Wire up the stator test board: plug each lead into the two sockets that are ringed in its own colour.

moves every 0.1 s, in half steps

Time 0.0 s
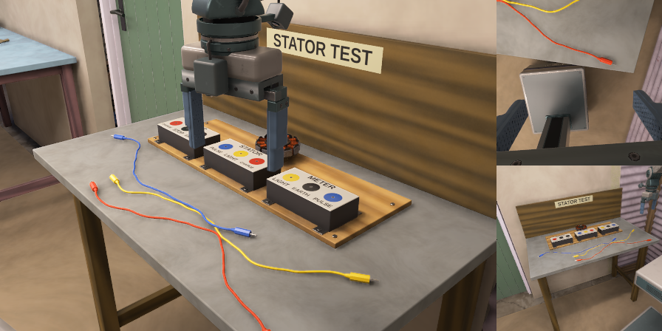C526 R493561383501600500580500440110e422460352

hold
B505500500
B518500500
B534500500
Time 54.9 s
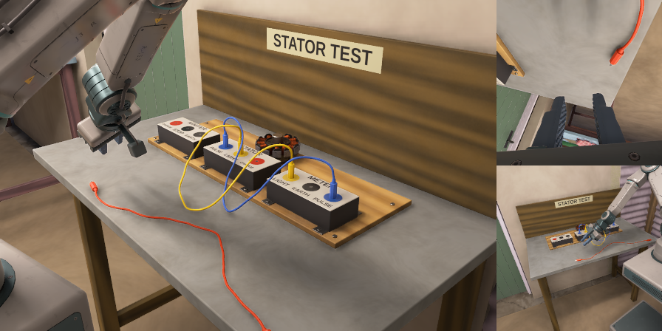C526 R424597480472569567427530439028e479495388

R454532509495516530500
R456542510489518526500
R463554509484520523500
R469560507483520520500
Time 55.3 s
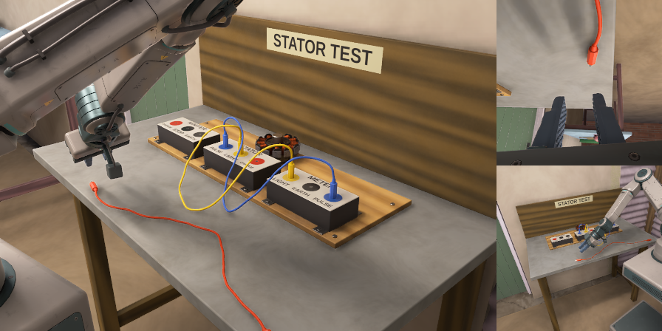C526 R415607482468569565415510448028e485510396

R474554504484516517500
R479542503487512511500
R487524501492506506500
R496508499498502501500
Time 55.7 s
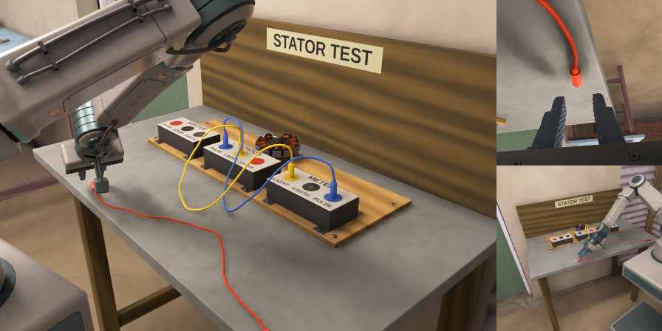C526 R411614483467571562411500454028e485519403

hold
hold
R500504502
R499508504
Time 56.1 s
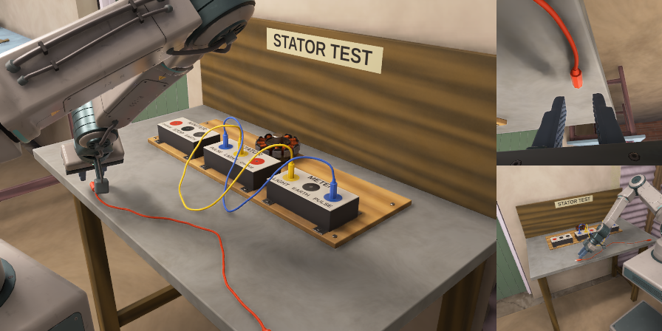C526 R412615483468571562411500454028e485519403

R499516506
R496522507
R497524505
R499524504
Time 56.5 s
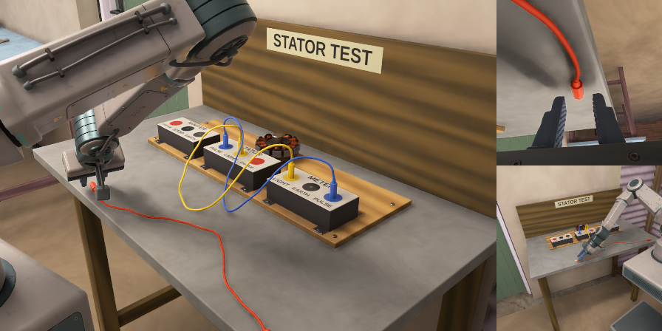C526 R411620484468571562411500454028e485523405

R500520502
R500514502
R500506500
hold
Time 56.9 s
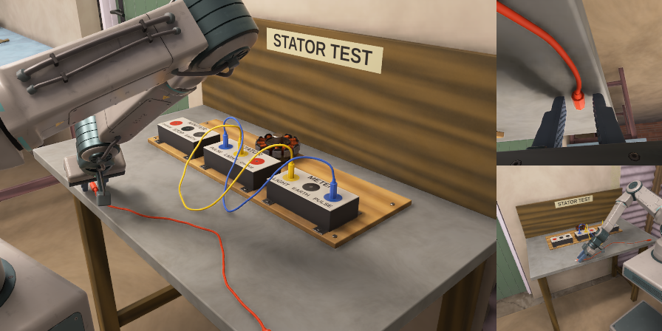C526 R411622484468571562411500454028e486527406

hold
R500500500500500500473
hold
hold
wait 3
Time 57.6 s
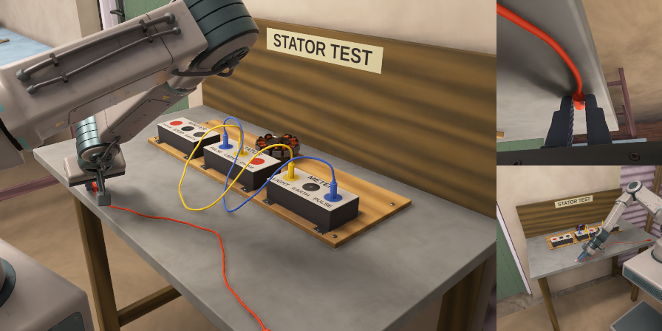C526 R411622484468571562411500454012e486527406

hold
R502496500500498498500
R503488503503494495500
R504478507505490489500
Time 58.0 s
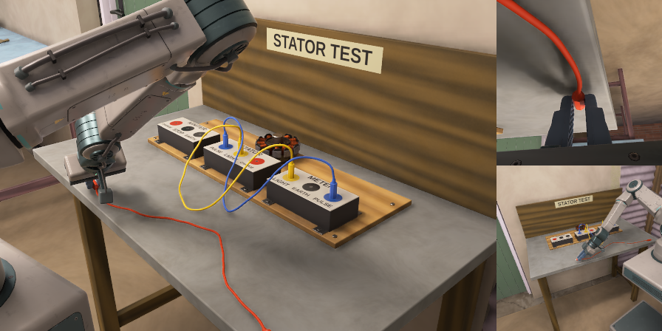C526 R412620485468571563413503452012e485525406

R504470509508484483500
R505464512510480478500
R509460513511476474500
R512456517509476473500
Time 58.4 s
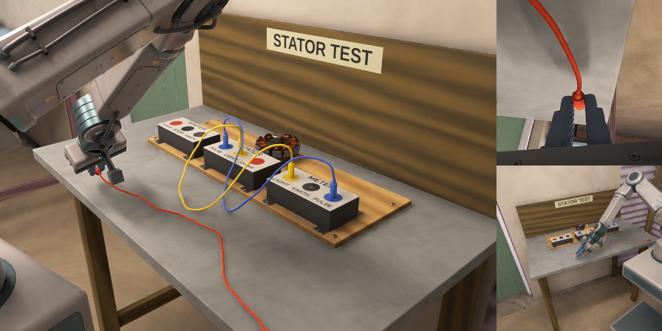C526 R413613487471572563423521440012e479513407

R513458524509476473500
R517460531509476473500
R520462536508476475500
R523462539508476475500
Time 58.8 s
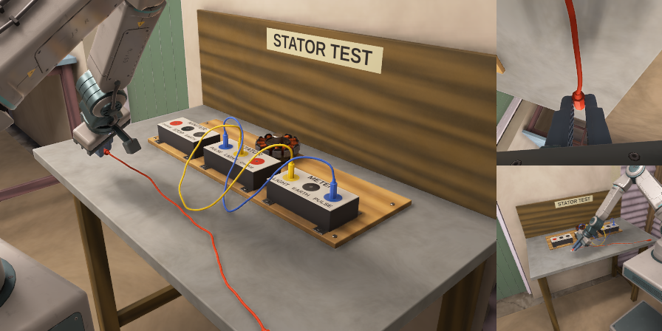C526 R417604494473574562441538429012e468498408

R523462541509476473500
R524462543507476473500
R524460545505476472500
R526460546503478470500
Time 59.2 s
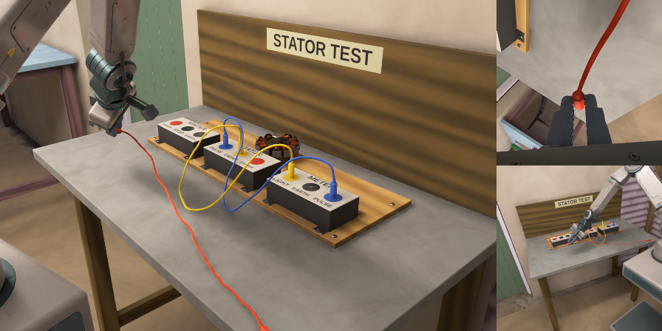C526 R421596502477576561461550423012e456489409

R526462546501478469500
R525466547499478469500
R529472550499480469500
R530482553497482468500
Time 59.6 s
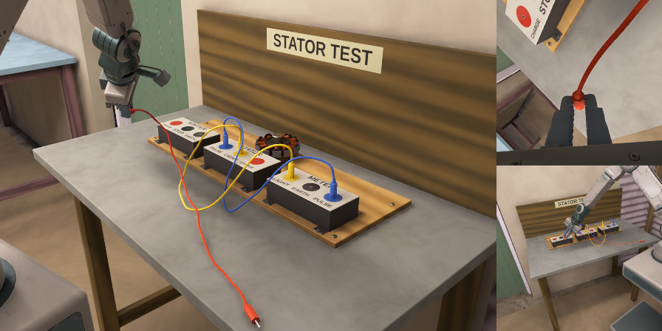C526 R428589514486580558489557418012e440483414

R532490555496484468500
R531496557494484468500
R533498558492486467500
R534498556492488465500
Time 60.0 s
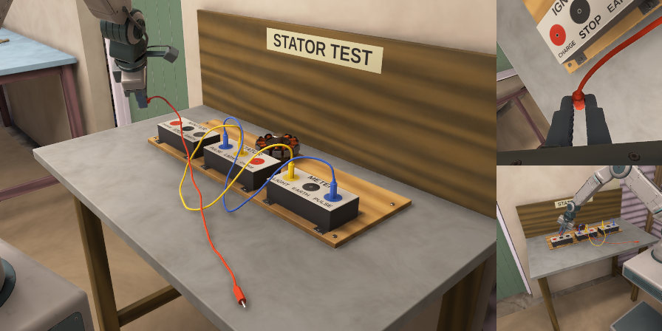C526 R434588524497585553509553415012e426486423

R530498553494488466500e449534541
R529498550494490466500e453540540
R531498551493492463500
R527502548493492463500
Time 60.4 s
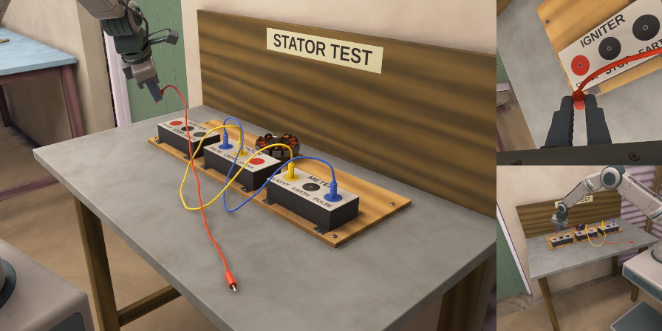C526 R441587537518586548530541414012e415495431

R524508543493494463500
R522516534490496465500
R517522531490496465500
R514528526488496464500
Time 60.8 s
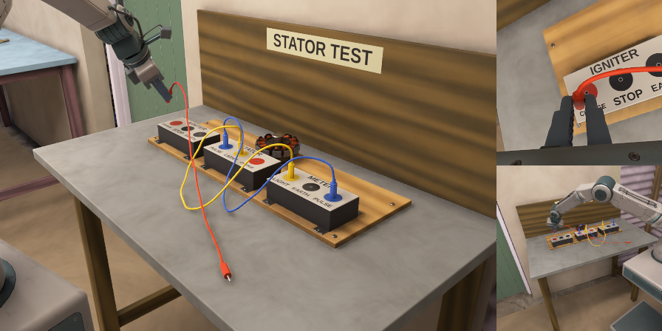C526 R445591544539582542542525413012e405507439

R513532522488496464500
R510534517488496466500
R507532512489496469500
R505528505490498473500
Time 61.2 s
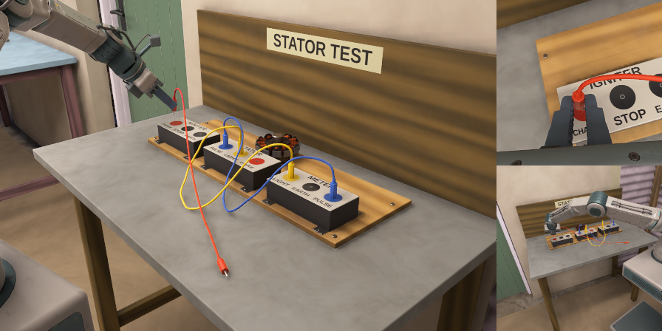C526 R447598547556574536548506413012e397522445

R503522503493498478500
R502514500
R500504500499498496500
hold
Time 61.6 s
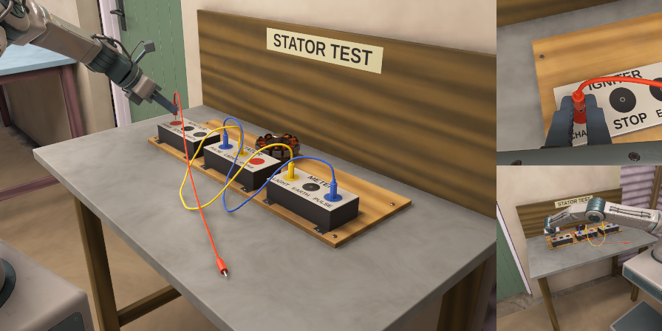C526 R447600548562570535549500413012e394528446

hold
hold
R500506498500498500500
R500508498500496498500
R500508500
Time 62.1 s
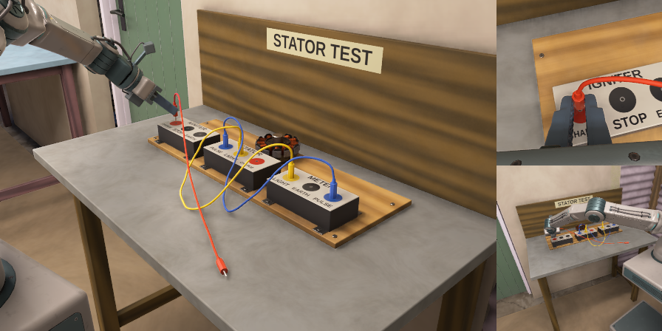C526 R447601547562570536551500414012e394528446

R500508500500500498500
R500508500
R500508500
R500510500
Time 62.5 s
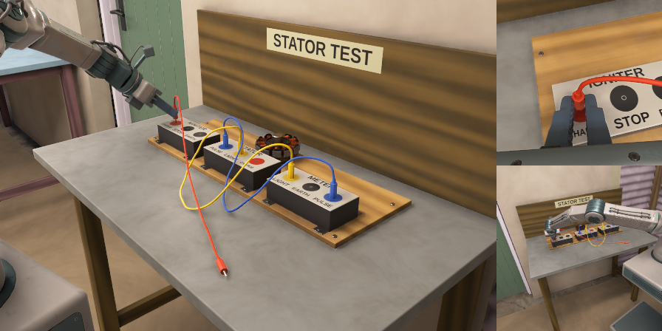C526 R447603547562569536551499414012e393530446

R500514500
R500522500
R500530500
R500536500
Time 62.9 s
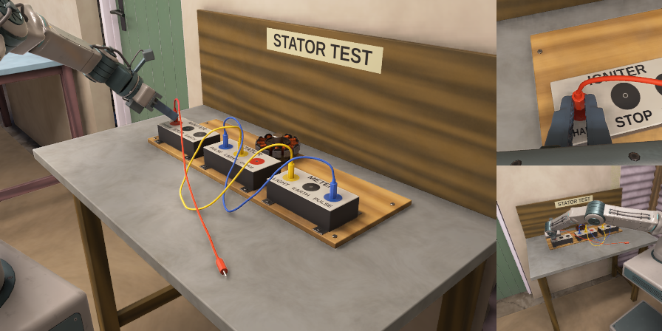C526 R447605547563568537551500414012e393532447

R500542500
R500536500
R500532500
R500522500
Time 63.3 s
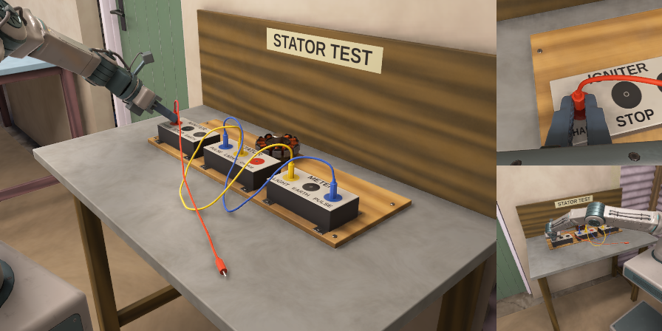C526 R447606547564567537551500414012e392533447

R500510500
R500504500
R500498498
hold
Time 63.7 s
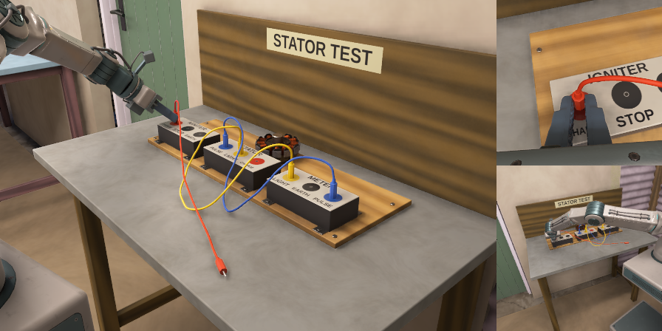C526 R447606548563569537551499414012e393532447

hold
R500498498500500500500
hold
R500498500500500500516
hold
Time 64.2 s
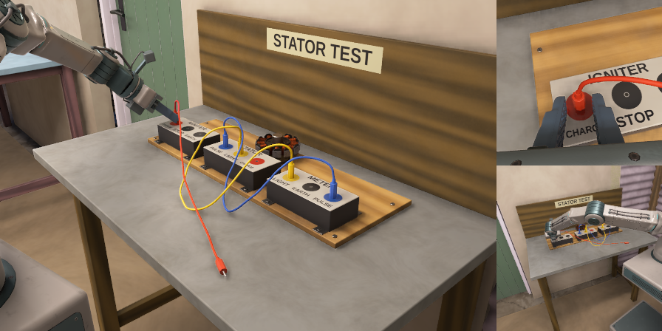C526 R447606548562569537551500414026e393531447

hold
hold
R497498497
R493492494
R486482488498498501500
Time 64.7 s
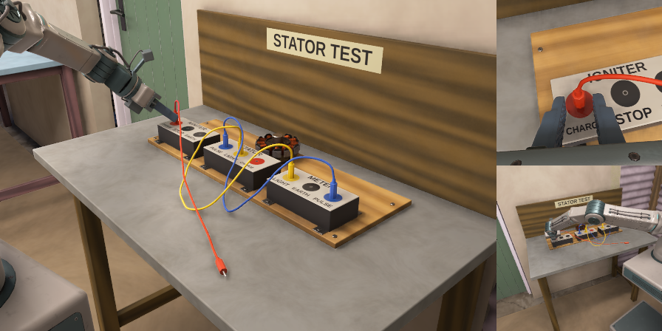C526 R446605547562569537551500414028e392530446

R480472483495496503500
R479462470491494504500
R484452457486492505500
R494446443480488507500
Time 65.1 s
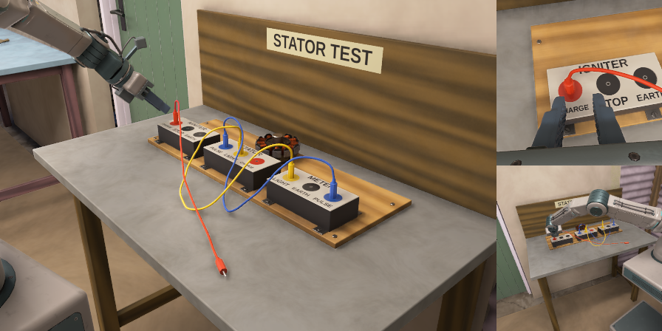C526 R442597541559573535555496416028e390518442

R505442429475484510500
R516446419470482511500
R521452415469482511500
R523466413469482511500
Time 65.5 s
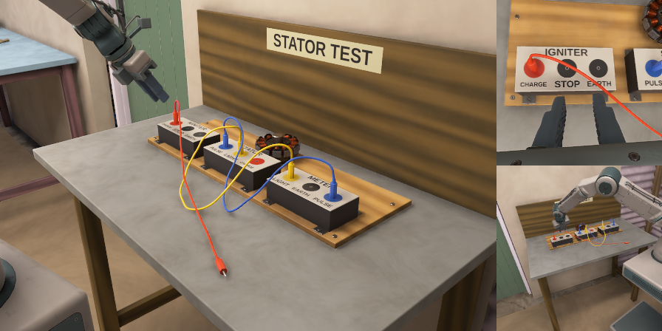C526 R445585523548584525567483428028e397498433

R528482410468482513500
R534496405468480513500
R537508402468480513500
R537514402469482511500
